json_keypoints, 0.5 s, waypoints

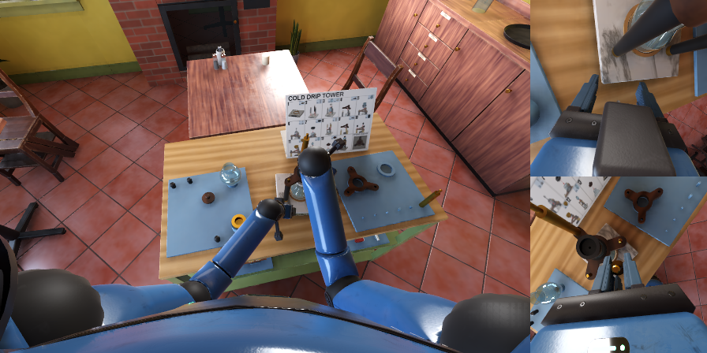R 522 -155 289, 42 -27 -87, -54 -84 -1, 21. L 491 -53 70, 42 -26 -87, -16 -96 22, 69. Base. Head 3 57. Camera 100 3 917, 54 3 -84, 5 -100 0
{"right": {"points": [471.5, -122.7, 392.9, 533.3, -137.6, 289.0, 511.2, -172.0, 288.8]}, "left": {"points": [440.3, -21.1, 174.7, 483.6, -95.9, 80.2, 497.8, -9.7, 60.8]}, "base": [0.0, 0.0, 0.000], "head": [0.051, 0.996]}

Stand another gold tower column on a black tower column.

{"right": {"points": [503.9, -42.0, 420.6, 562.4, -59.9, 317.0, 553.5, -77.8, 316.9]}, "left": {"points": [440.8, -21.8, 175.3, 484.0, -96.5, 80.7, 498.1, -10.3, 61.4]}, "base": [0.2, 0.6, 0.000], "head": [0.049, 0.996]}
